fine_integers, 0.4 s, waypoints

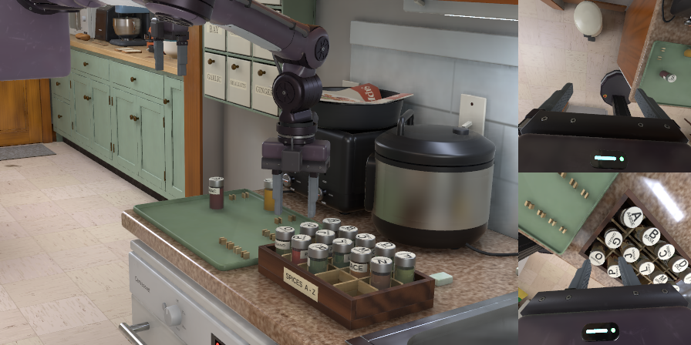R 398 -441 127, 1 -1 -100, 67 -74 1, 47. L 510 241 291, 0 0 -100, 0 -100 0, 110. Base. Camera -370 -1468 527, 54 80 -25, 83 -56 1
39785,-44082,12711,29227,11326,69,4749,51002,24115,29133,-31399,4,34,11000,0,0,0

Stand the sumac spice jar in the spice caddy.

42717,-28999,12676,29262,11340,74,4749,50990,24102,29146,-31409,1,14,11000,16,-8,1
